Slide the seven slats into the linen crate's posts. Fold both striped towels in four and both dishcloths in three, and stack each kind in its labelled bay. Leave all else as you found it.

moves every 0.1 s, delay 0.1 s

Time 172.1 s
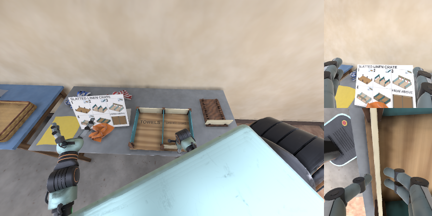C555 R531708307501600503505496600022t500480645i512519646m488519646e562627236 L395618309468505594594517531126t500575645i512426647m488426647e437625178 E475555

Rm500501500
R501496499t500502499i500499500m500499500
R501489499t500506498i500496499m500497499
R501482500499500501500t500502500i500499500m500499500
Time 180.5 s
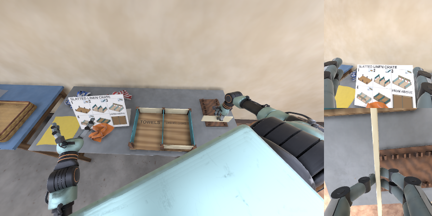C555 R607684356501600500505500600002t500490644i512509646m488509646e618590286 L395618309468505594594517531126t500575645i512426647m488426647e437625178 E475555

R463499490500502500500
R459499489500502500500
R456499489500502500500
R454499489500502500500
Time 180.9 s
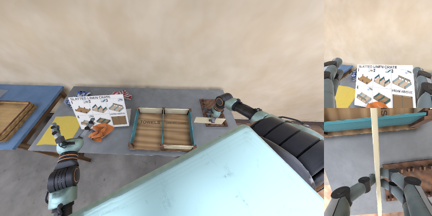C555 R593684352500600501508499600002t500490644i512509646m488509646e617594282 L395618308468505594594517531126t500575645i512426647m488426647e437624178 E475555

R451499488
R456499489501502500500
R461500490
R470500492
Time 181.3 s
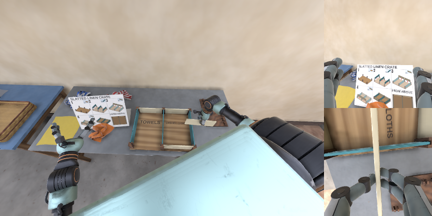C555 R572684347501600501511498599002t500490644i512509646m488509646e609606278 L395618308468505594594517531126t500575645i512426647m488426647e437625178 E475555

R479499494
R490499497
hold
hold
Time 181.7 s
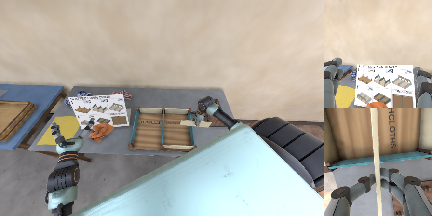C555 R564684345501600502511498599002t500490644i512509646m488509646e602612276 L395618308468505594594517531126t500575645i512426647m488426647e437624178 E475555

R500500500
B500501500
B503507503
B508519508
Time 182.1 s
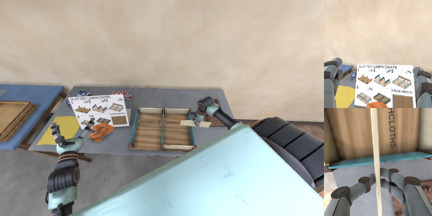C555 R564684345500600501511499599002t500490644i512509646m488509646e602613276 L395618308468505594594517531126t500575645i512426647m488426647e437624178 E475555

B513533514
Rt500525485i500477488m500477488 B518545518
B521553521
B523557523
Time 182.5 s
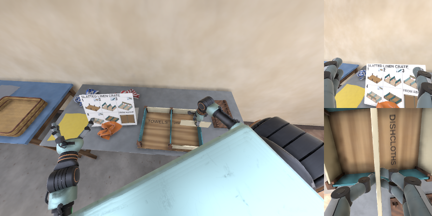C555 R564684345500600501511499599002t500490644i512509646m488509646e605613275 L395618308467505594593517531126t500575645i512426647m488426647e439625178 E475555

B522556523
R502500499500501500500 B520551521
B517544518
B514534515
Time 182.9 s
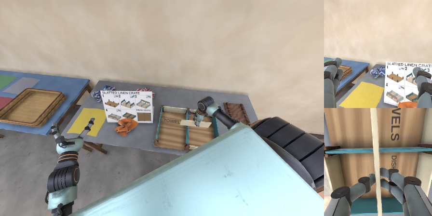C555 R565684345501600501511499599002t500490644i512509646m488509646e606613275 L396618308468505595594516531126t500575645i512426647m488426647e441624178 E475555

B509520509
hold
hold
hold
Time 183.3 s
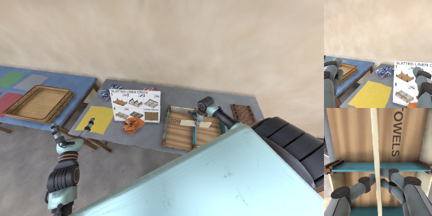C555 R565684345501600501512499599002t500490644i512509646m488509646e604613276 L396618309468505595594516531126t500575645i512426647m488426647e439624178 E475555

hold
hold
hold
hold
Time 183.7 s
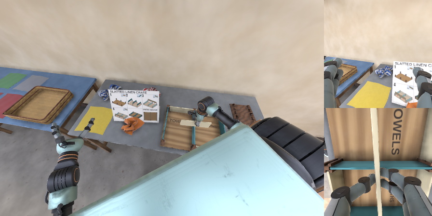C555 R564684345500600501512499599002t500490644i512509646m488509646e602613276 L395618308468505594594517531126t500575645i512426647m488426647e437625178 E475555

hold
hold
hold
R496499492
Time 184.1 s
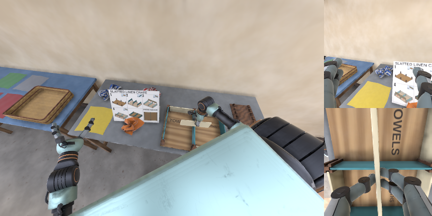C555 R564684345500600501512499599002t500490644i512509646m488509646e602613276 L395618308468505594594517531126t500575645i512426647m488426647e437625178 E475555

R492499483500501500500
R488500473
R483500467501502500500
R479500465
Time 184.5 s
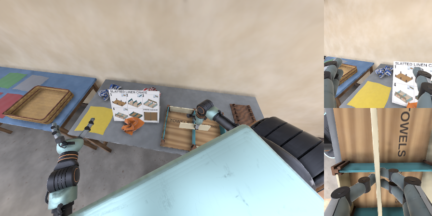C555 R561684337501600501513498599002t500490644i512509646m488509646e603613271 L395618308468505594594517531126t500575645i512426647m488426647e437624178 E475555

R477499467501502500500
R475500470
R474500473500502500500
R474501475
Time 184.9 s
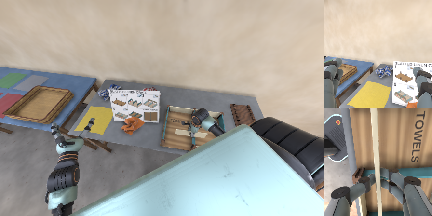C555 R550684324501600503515497599002t500490644i512509646m488509646e597618259 L395618309468505594594517531126t500575645i512426647m488426647e437624178 E475555

R473502477500501500500
R469504479
R468506482
R473506487
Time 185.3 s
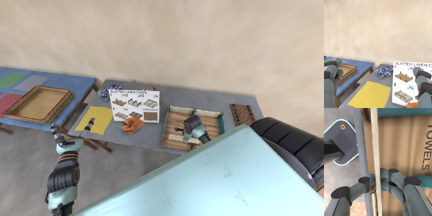C555 R538685314500600503517497599002t500490644i512509646m488509646e580625245 L395618309468505594593517531126t500575645i512426647m488426647e437625178 E475555

R481505492
R490503497
R497501499
hold
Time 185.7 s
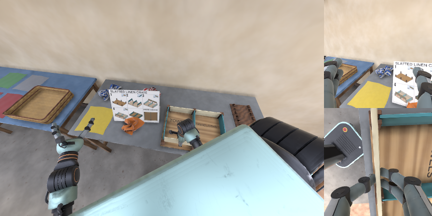C555 R532687312501600503517497599002t500490644i512509646m488509646e566627238 L395618309468505594594517531126t500575645i512426647m488426647e438625178 E475555

hold
hold
R500501500
R500502501
R500502501
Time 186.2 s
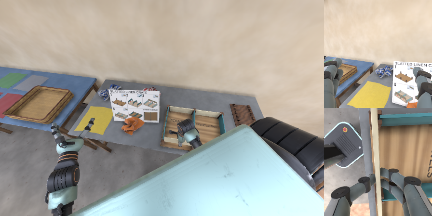C555 R531688311501600503517497599002t500490644i512509646m488509646e566627238 L395618309468505594594517531126t500575645i512426647m488426647e438625178 E475555

R500502500501500500500
hold
hold
R500500500
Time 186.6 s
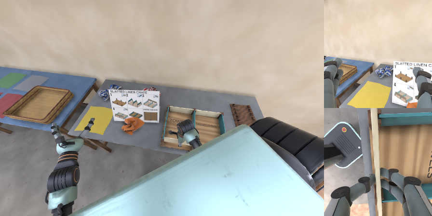C555 R531688312501600504517496599002t500490644i512509646m488509646e565627238 L395618309468505594594517531126t500575645i512426647m488426647e437625178 E475555

hold
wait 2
R501500500t500525486i500477487m500476487
R501501500
R500503499
